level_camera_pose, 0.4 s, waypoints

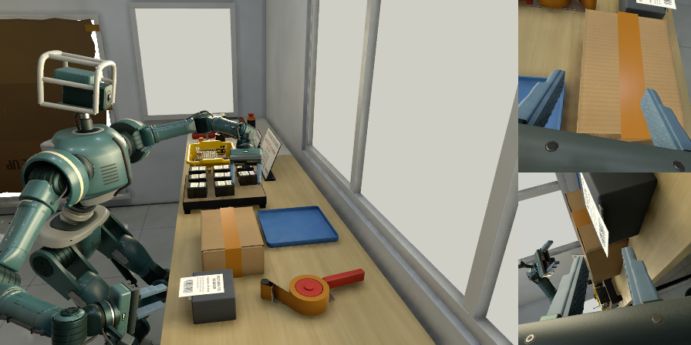R -248 595 694, 64 26 73, -18 97 -19, 36. L -49 472 1129, 2 63 -77, -100 1 -2, 78. Base. Camera 690, 0 36 93, 100 1 0
R438649423564526573482597481036 L488618532502563423400501498078 B500500500

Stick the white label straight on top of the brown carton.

R447652433562526574483597480036
